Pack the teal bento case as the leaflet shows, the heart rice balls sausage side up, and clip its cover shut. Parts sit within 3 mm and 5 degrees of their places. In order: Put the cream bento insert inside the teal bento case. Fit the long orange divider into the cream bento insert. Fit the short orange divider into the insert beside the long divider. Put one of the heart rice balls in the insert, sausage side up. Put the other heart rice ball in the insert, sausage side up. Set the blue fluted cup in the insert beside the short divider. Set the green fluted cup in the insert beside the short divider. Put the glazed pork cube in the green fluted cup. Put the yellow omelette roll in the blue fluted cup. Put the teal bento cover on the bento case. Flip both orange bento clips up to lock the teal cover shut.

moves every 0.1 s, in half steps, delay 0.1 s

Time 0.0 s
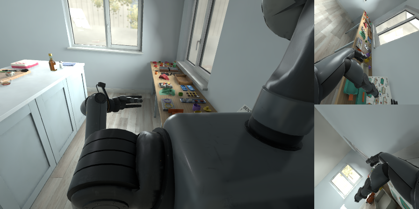C528 R629593391427483566568472568096t517487622i529606624m506607625r482607621e621604260 L486581412599496511508462408096t517513622i529394624m506393625r482393621e466616307

hold
B499500502
B497500509
B494500519
B492500530
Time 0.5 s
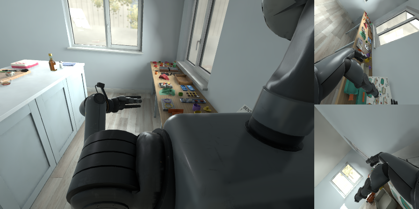C528 R627593392426483565567472569096t517487622i529606624m506607625r482607621e621604260 L485581411599496512510461408096t517513622i529394624m506393625r482393621e465616306

R499498499 L497498497 B489500538
R497498500 L497500497 B486499546
B483499554
L498498496 B482499560
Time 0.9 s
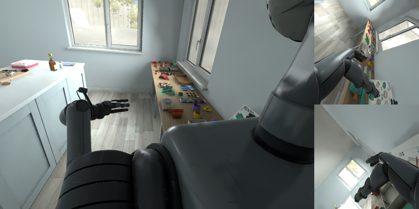C528 R614593396418483555558472577096t517487622i529606623m506607625r482607621e624604264 L470581397597496524521461410096t517513622i529394624m506393625r482393621e464616292

R500500497 B480499565
B478499571
R500500500 B476498576
B475498579
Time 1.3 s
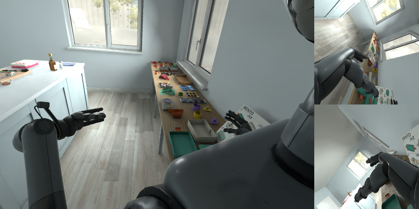C528 R591593398409483538541472587096t517487622i529606623m506607625r482607621e627604271 L450581371590496543538462416096t517513622i529394624m506393625r482393621e465616268

B475498582
R500500500 L501500499 B475498582
B474498583
L500500500 B475498581
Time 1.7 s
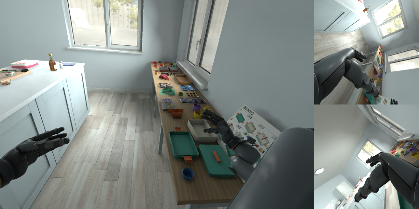C528 R563593395403483514519472594096t517487622i529606623m506607625r482607621e629604281 L433581334577496564558462428096t517513622i529394624m506393625r482393621e472616239

B476498579
B476498575
B477498571
B479498565
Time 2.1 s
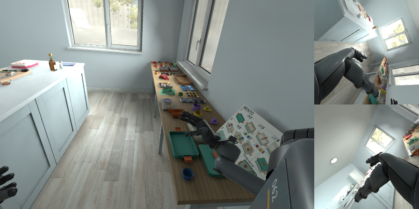C528 R538593386402483491496472596096t517487622i529606623m506607625r482607621e629604291 L425581296560496580573462443096t517513622i529394623m506393625r482393621e487616212

R503500500 B482498559
L500500503 B484499552
B486499546
L500500503 B488499538
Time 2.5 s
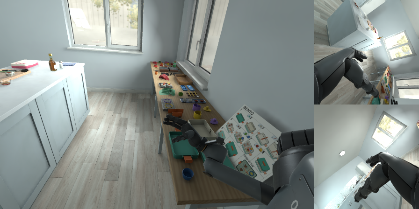C528 R521593376405483474480472594096t517487622i529606623m506607625r482607621e627604298 L426581268545496589582462457096t517513622i529394623m506393625r482393621e502616194

R501500501 L500500503 B490499530
B493499520
B497499511
R500502503 L499500504 B501499503
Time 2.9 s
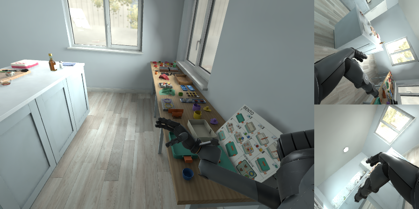C528 R515593370407482467472472592096t517487622i529606623m506607625r482607621e626604301 L429581255538496593585462464096t517513622i529394623m506393625r482393621e511616187

B505499497
B510499493
B516499489
B521499486
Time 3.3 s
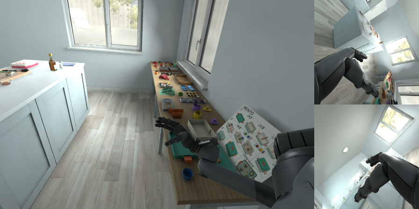C528 R515593372407482468474472592096t517487622i529606623m506607625r482607621e625604301 L426580259539496592584462462096t517513622i529394624m506393625r482393621e509616188

B527499483
B532499480
R499500501 L497502503 B538499477
B542499472
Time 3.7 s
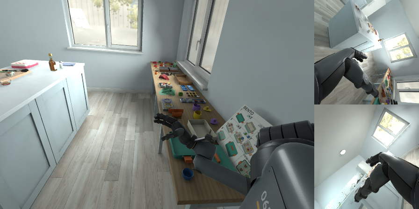C528 R512593380405483474480472594096t517487622i529606623m506607625r482607621e618604302 L416581273545496589582462457096t517513622i529394624m506393625r482393621e495616196

B547498467
B551498463
R500502503 B555498461
B558498459
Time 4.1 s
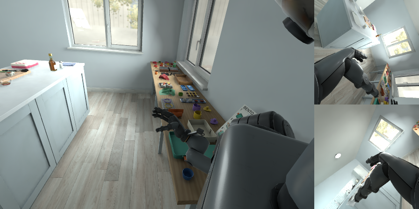C528 R508593392403483483489472595096t517487622i529606623m506607625r482607621e606603305 L403581294554496584577462449096t517513622i529394624m506393625r482393621e472616212

B562497454
B565497452
L500500503 B568497451
B569497450
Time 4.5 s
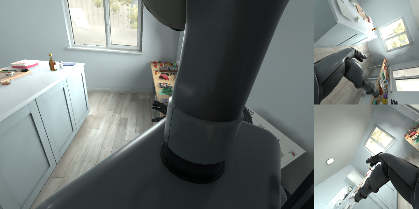C528 R505593413402483499504472596096t517487622i529606623m506607625r482607621e590603311 L385581333566496575568462438096t517513622i529394623m506393625r482393621e445616238

B571497447
B572496446
R503500500 B574496445
B574496444
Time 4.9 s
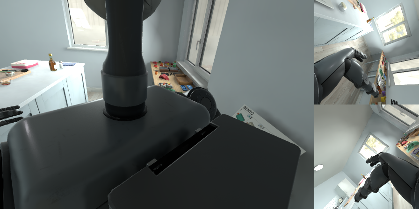C528 R505593435403483515519472594096t517487622i529606623m506607625r482607621e572603320 L374581375577496563557462427096t517513622i529394623m506393625r482393621e417616271

B575496446
L501500501 B574496445
B573496446
B571496447
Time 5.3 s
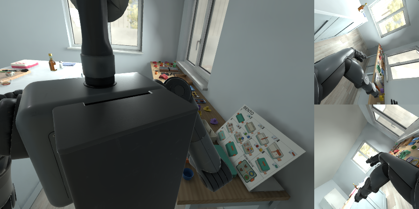C528 R509593457407483531535472589096t517487622i529606623m506607625r482607621e556603332 L370581421587496549544462419096t517513622i529394623m506393625r482393621e395616311

B570496449
B568497451
B565497454
B562497455
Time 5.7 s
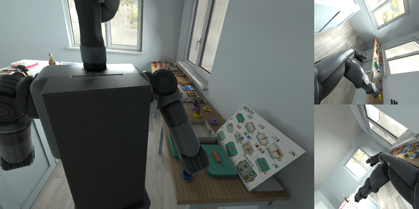C528 R516593475412483544547472584096t517487622i529606623m506607625r482607621e543603346 L373581459593496536532462413096t517513622i529394623m506393625r482393621e380616351

B559497457
B556498461
B552498465
R500500500 B547499467
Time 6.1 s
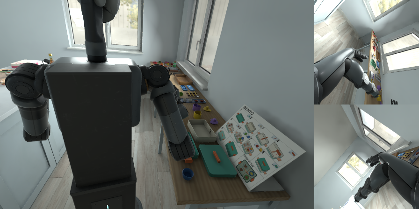C528 R525593493420483557560472575096t517487622i529606623m506607625r482607621e533603360 L381581499598496522519462410096t517513622i529394623m506393625r482393621e373616387

B542499470
B538499474
B533499476
L500498497 B528499481
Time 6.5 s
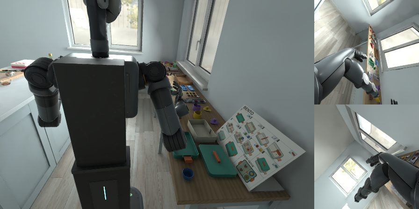C528 R532593503425483564566472569096t517487622i529606623m506607625r482607621e528603371 L390581522599496512510462408096t517513622i529394623m506393625r482393621e371616414

B522500486
R497498497 L498498496 B517500490
B511500492
R500498497 B505500494
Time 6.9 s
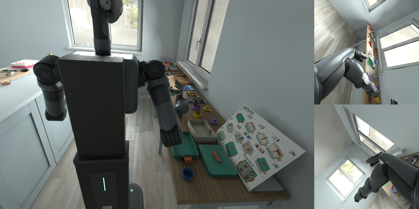C528 R535593508428483567569473567096t517487622i529606623m506607625r482607621e525603377 L394581533600496509506461408096t517513622i529394623m506393625r482393621e370616428

B501500495
B500500490
B500500481
B501500471
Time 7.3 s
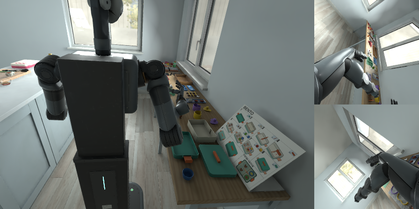C528 R537593508429482568570472566096t517487622i529606623m506607625r482607621e525603378 L395581535600496507505462408096t517513622i529394624m506393625r482393621e371616430

B501500464
R503500500 B501500458
R503500497 L503500500 B501500452
B502500445
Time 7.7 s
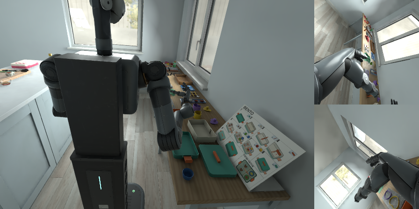C528 R549593498437483576577472557096t517487622i529606623m506607625r482607621e522603371 L411581541600496496494462408096t517513622i529394623m506393625r482393621e374616438

B502500439
L501500501 B501500434
B501500429
B502500424
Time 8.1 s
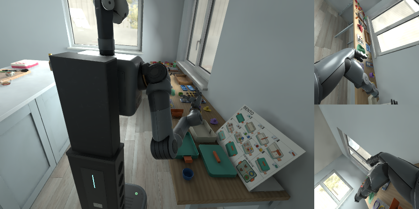C528 R566593478453483586586472542096t517487622i529606623m506607625r482607621e516603359 L439581546597496477477461411096t517513622i529394623m506393625r482393621e382616451

L501498499 B502500421
R501500499 B502500419
B502500417
B502500416
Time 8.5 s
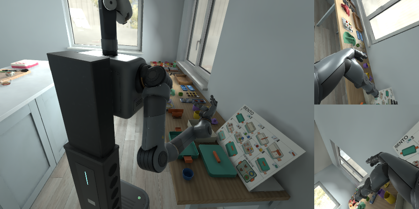C528 R581593449474483595594472520096t517487622i529606623m506607625r482607621e505603345 L474581545589496455457462418096t517513622i529394623m506393625r482393621e396616466

B502500415
B502499417
B502499418
B501499421
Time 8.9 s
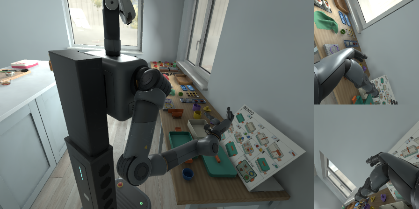C528 R589593415499483598596472496096t517487622i529606623m506607625r482607621e490603334 L510581535575496434438462432096t517513622i529394623m506393625r482393621e415616478

B501499424
B501499429
B502499434
B502499440
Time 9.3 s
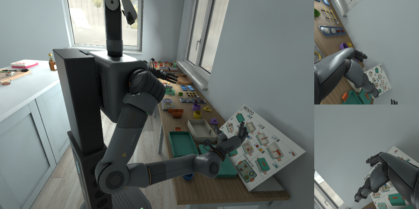C528 R589593384521483596593472475096t517487622i529606623m506607625r482607621e474603327 L538581519558496419424462447096t517513622i529394624m506393625r482393621e434616485

R500500503 B501499446
L499500501 B501499453
B501499459
L497500500 B500499467
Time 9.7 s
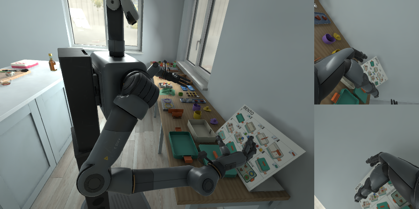C528 R586593365534483592588472462096t517487622i529606623m506607625r482607621e462603325 L555581506546496411417462459096t517513622i529394624m506393625r482393621e448616487

R501500501 B500499475
B500499483
R500500503 L497500503 B500499491
hold
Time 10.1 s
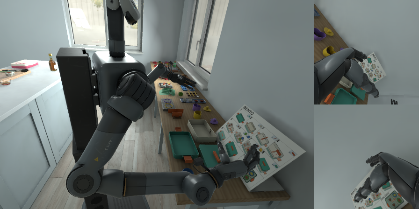C528 R583593354542483589585472455096t517487622i529606623m506607625r482607621e456603324 L563581497539496408414462466096t517513622i529394623m506393625r482393621e455616487

hold
hold
hold
B500500500
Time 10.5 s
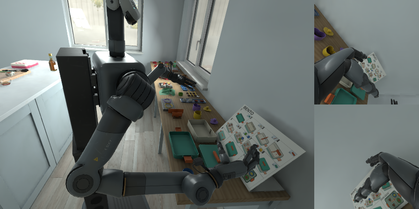C528 R583593354542483589585472455096t517487622i529606623m506607625r482607621e455603324 L563581497539496408414462466096t517513622i529394623m506393625r482393621e456616487

hold
Lr501511502
Lr504542495
Lr505563468
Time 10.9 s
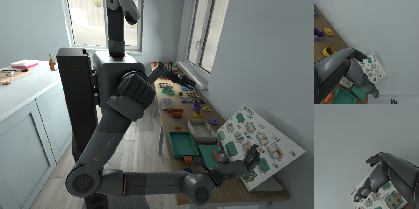C528 R583593354542483589585472455096t517487622i529606623m506607625r482607621e455603324 L563581497539496408414462466096t517513622i529394624m506393625r483400622e456616487

Lr504552450
Lr501525456
hold
Lr500501493
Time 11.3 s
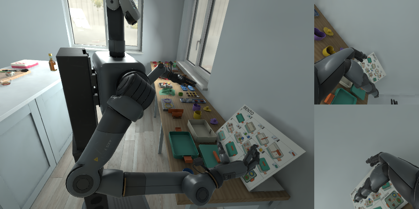C528 R583593354542483589585472455096t517487622i529606623m506607625r482607621e455603324 L563581497539496408414462466096t517513622i529394623m506393625r487461574e456616487

Lr500499495
R501502501496502499500 L500504497504500498500t500494502i499506501m500506500
R503504503490504494500 L502512494513498498500t500489502i499511501m500512500
R507508504479506487500 L506524487522496496500t500488502i499511501m500512500
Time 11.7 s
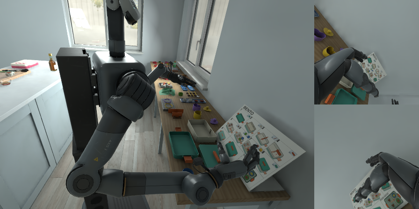C528 R583594355543484589584471454096t517487622i529606624m506607625r482607621e455604324 L563582497539498408414463465096t517510623i529398625m506396625r487460567e455616487

R512510508471506485500 L509532481532496494500t500488500i499512500m500512500
R515512510462508480500 L508542475542498492500t500490500i499512500m500512500
R516516512456508477500 L510548471548498491500t500491499i499511500m500512500
R516516512452506476500 L511552470552498490500t500489500i499511500m500512500
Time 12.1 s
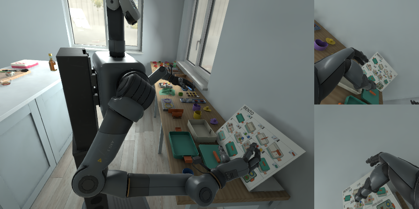C528 R586597356547499589576449460096t517487622i529606623m506607625r482607621e458606326 L565590492541520411413478455065t517495624i527414625m506412625r487460567e452617486

R516518512450506475500 L512554468553500491500t500489500i499506500m500511500
R518518513450504475500 L514554467553502491500t500490500i500505500m500505500
R516518515449502476500 L514554467553502491500t500498500i500504500m500503500
R516518515449498476500 L514554467553504491500t500498500m500501500
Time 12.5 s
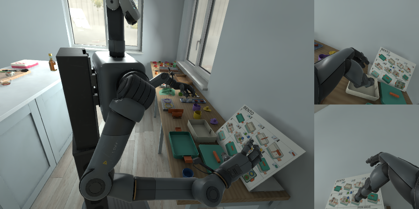C528 R589601359551519584564427477096t517487622i529606623m506607625r482607621e463608325 L567601487543547423413500451045t517484624i526422625m506424625r487460567e448618484

R516516515450496478500e529500483 L512556465553506494500t500498500m500503500r500500499
R518516513449496479500 L512556465554506497500t501489498i500506499m500507498r500500497
R518518513448496481500 L515556465554508497500t500497500i500502500m500502500r500500499
R516518515448492481500 L515556465554510497500t500501500i500499500m500498500r500500501
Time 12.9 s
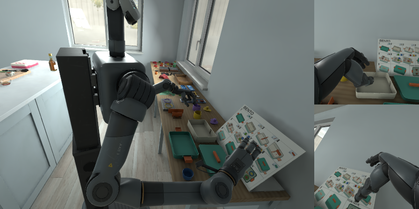C528 R593605361555540573551414509096t517487622i529606623m506607625r482607621e469608321 L570614480543572445411522460037t517480624i526426625m506427624r487460566e445619482

R516518515449490482500 L515556465552510498500m500496501
R516518515448490483500 L513556464551510500500
R518518516448490483500 L513558464551512502500
R518518516448488486500 L512552468547510504500
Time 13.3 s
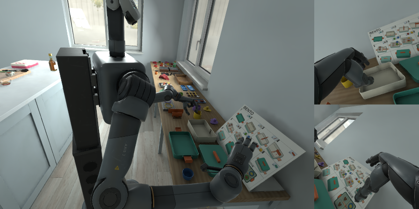C528 R597611364559560555535420549096t517487622i529606623m506607625r482607621e476603313 L573629473540589478409537482039t517481624i526425625m506425625r487460567e445619480

R516518515448486489500 L511544472540508503500
R515516513453486490500 L507534480530508502500
R513514512460488491500e542462468 L505524486521506503500
R509510511470490495500e534470477 L504514493511502502500
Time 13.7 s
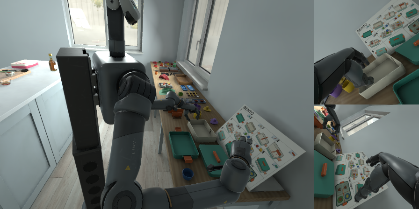C528 R601615367560570539523439575096t517487622i529606623m506607625r482607621e486595303 L575637469537593499407537497039t517481624i526425625m506425625r487460567e448620478

R506506508479494497500 L503506497
R504502504487496499500 L500502500
R501500501 L499500501500500500500
hold
